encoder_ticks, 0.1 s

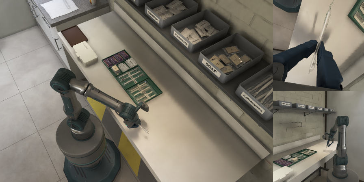R joints 50 -5 123 19 54 19, 335 -259 77, 31 4 -95, 93 19 31, 6. Torso joints 18. Base. Camera -61 -843 1422, 32 49 -81, 84 -55 0
2614,1986,3448,2263,2661,2261,6,18,0,0,2048

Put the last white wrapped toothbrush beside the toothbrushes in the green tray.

2526,1985,3457,2296,2676,2186,0,18,0,0,2048
